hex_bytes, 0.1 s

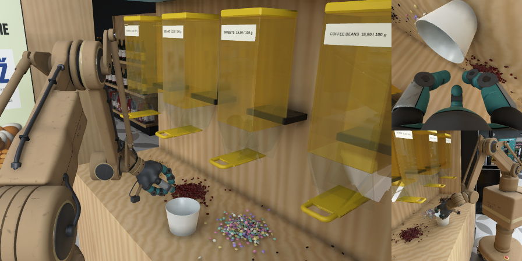R -89 507 966, 74 64 21, -40 17 90, 25, tips 0 -24 119, 19 11 118, -19 11 118. Camera 1361, 0 30 95, 100 -1 0

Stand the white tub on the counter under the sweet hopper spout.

826809846800800800CA5800800800800800800800800800
